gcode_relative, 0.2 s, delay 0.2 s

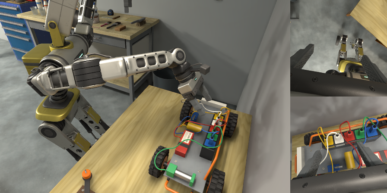R 666 -258 218, 59 -26 -76, -41 -91 0, 82. L 321 243 440, 0 0 -100, 0 -100 0, 110. Base. Camera 488 -811 669, -6 79 -61, 100 7 0

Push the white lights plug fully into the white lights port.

T1 G91 G1 X-10.4 Y4.6 Z12.2 A0.4 B2.0 C0.0 S110.0
